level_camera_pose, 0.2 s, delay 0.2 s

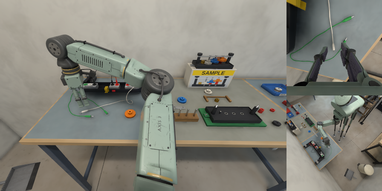R -287 362 430, -1 100 -1, 35 0 -94, 40. Base. Head 0 38. Camera 442, 0 61 79, 100 0 0
R428591358499600499535500406040 B500500500 E500500

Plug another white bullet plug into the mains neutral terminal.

R428592358498600499537500407021
